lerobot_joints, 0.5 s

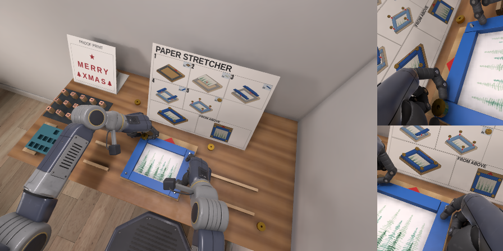R joints -9 -12 -4 100 14 -47 17, 408 -59 846, 1 43 -90, 100 -3 0, 44, tips 17 7 124, 15 89 124, 6 43 74, -10 40 66, -22 39 59. L joints 1 10 -1 83 27 -67 -50, 482 124 834, 0 0 -100, -71 70 0, 8, tips 3 -31 107, 31 -62 109, 6 -45 69, -10 -42 61, -21 -40 56. Torso joints 686. Base. Camera 261 -104 1470, 45 12 -88, 33 -94 4
{"right_j1.pos": -8.6, "right_j2.pos": -12.1, "right_j3.pos": -4.0, "right_j4.pos": 100.3, "right_j5.pos": 14.2, "right_j6.pos": -46.6, "right_j7.pos": 16.5, "right_grip.pos": 46, "right_thumb_x.pos": 16.7, "right_thumb_y.pos": 6.8, "right_thumb_z.pos": 123.6, "right_index_x.pos": 15.0, "right_index_y.pos": 88.8, "right_index_z.pos": 124.0, "right_middle_x.pos": 6.4, "right_middle_y.pos": 43.5, "right_middle_z.pos": 74.4, "right_ring_x.pos": -9.8, "right_ring_y.pos": 40.1, "right_ring_z.pos": 66.2, "right_little_x.pos": -21.6, "right_little_y.pos": 39.0, "right_little_z.pos": 59.4, "left_j1.pos": 1.1, "left_j2.pos": 10.0, "left_j3.pos": -0.6, "left_j4.pos": 82.7, "left_j5.pos": 27.4, "left_j6.pos": -67.3, "left_j7.pos": -50.1, "left_grip.pos": 8, "left_thumb_x.pos": 3.3, "left_thumb_y.pos": -31.1, "left_thumb_z.pos": 106.7, "left_index_x.pos": 30.7, "left_index_y.pos": -62.4, "left_index_z.pos": 108.5, "left_middle_x.pos": 6.3, "left_middle_y.pos": -45.4, "left_middle_z.pos": 69.1, "left_ring_x.pos": -9.7, "left_ring_y.pos": -41.7, "left_ring_z.pos": 61.5, "left_little_x.pos": -21.1, "left_little_y.pos": -40.4, "left_little_z.pos": 55.7, "t1.pos": 686.0, "forward.pos": 0.0, "left.pos": 0.0, "turn_left.pos": 0.0}

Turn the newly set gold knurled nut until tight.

{"right_j1.pos": -8.7, "right_j2.pos": -12.3, "right_j3.pos": -4.1, "right_j4.pos": 99.2, "right_j5.pos": 14.0, "right_j6.pos": -46.3, "right_j7.pos": 16.5, "right_grip.pos": 30, "right_thumb_x.pos": 13.7, "right_thumb_y.pos": 9.2, "right_thumb_z.pos": 123.0, "right_index_x.pos": 14.0, "right_index_y.pos": 84.5, "right_index_z.pos": 124.0, "right_middle_x.pos": 6.4, "right_middle_y.pos": 43.5, "right_middle_z.pos": 74.6, "right_ring_x.pos": -9.8, "right_ring_y.pos": 40.1, "right_ring_z.pos": 66.3, "right_little_x.pos": -21.6, "right_little_y.pos": 38.8, "right_little_z.pos": 59.8, "left_j1.pos": 1.1, "left_j2.pos": 10.2, "left_j3.pos": -0.6, "left_j4.pos": 82.6, "left_j5.pos": 27.5, "left_j6.pos": -67.4, "left_j7.pos": -50.1, "left_grip.pos": 16, "left_thumb_x.pos": 18.7, "left_thumb_y.pos": -27.4, "left_thumb_z.pos": 105.6, "left_index_x.pos": 17.0, "left_index_y.pos": -67.3, "left_index_z.pos": 107.5, "left_middle_x.pos": 6.3, "left_middle_y.pos": -45.4, "left_middle_z.pos": 68.3, "left_ring_x.pos": -9.8, "left_ring_y.pos": -41.7, "left_ring_z.pos": 60.8, "left_little_x.pos": -21.1, "left_little_y.pos": -40.5, "left_little_z.pos": 55.3, "t1.pos": 685.5, "forward.pos": -0.3, "left.pos": 0.2, "turn_left.pos": 0.0}
